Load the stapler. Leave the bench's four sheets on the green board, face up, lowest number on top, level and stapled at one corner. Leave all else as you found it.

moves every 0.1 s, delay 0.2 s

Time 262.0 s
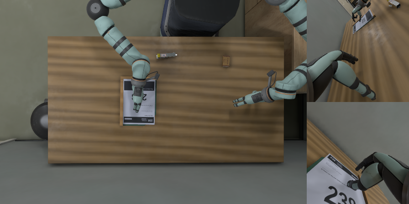C591 R487817243491583445486444418020t512516605i513561605m505537563e448784344 L607806252499600500591501543081t513511603i518412605m503411605e681783307

R502488552500493500500
R502489551500492500500
R502490543500493500500
R502492532501495500500
R502496518
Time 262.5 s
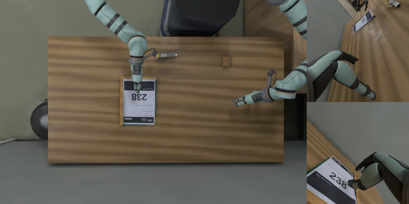C591 R488809266497583444496444417018t513518605i513561605m505537563e440772364 L607806252499600500591501543081t513511603i518412605m503411605e681783307

hold
R500499501
hold
R500499499
R501501488500502500500e500508486
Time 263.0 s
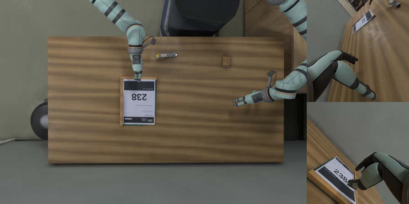C591 R489807275499583444500444417018t513518605i513561605m505537563e439766371 L607806252499600500590501543081t513511603i518412605m503411605e681783307

R501503474500503500500e503516473
R501506462499505500500e507524463
R501508455499506500500
R501508452500507500500
R501508453500507500500
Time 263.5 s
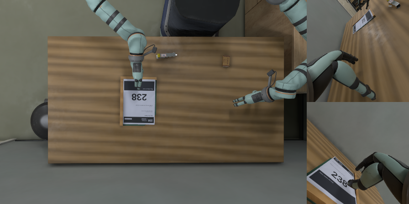C591 R489809264497583444496444417018t513518605i513561605m505537563e440772361 L607806252499600500590501543081t513511603i518412605m503411605e681783307

R501509458499506500500
R501510465499505500500e518516470
R500514479
R500516492
R500512500
